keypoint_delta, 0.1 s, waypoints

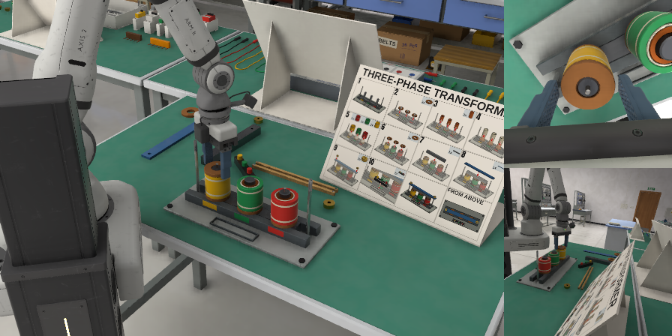R -82 707 1156, 0 100 0, 55 0 -83, 66. Base. Camera 1620, 0 52 85, 100 0 0

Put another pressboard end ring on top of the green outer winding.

R500476504 B500500500
